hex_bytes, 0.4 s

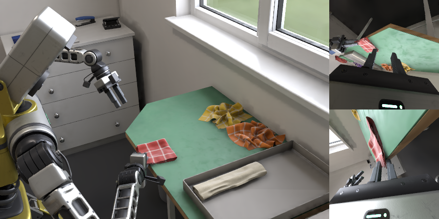R -114 862 1109, 16 37 91, -6 93 -37, 16. L -213 748 1352, 48 82 -33, 38 15 91, 40. Base. Camera 875, -3 50 86, 100 5 0

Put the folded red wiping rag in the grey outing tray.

8048077E8800800800FFF800800800800800800A1C800800800
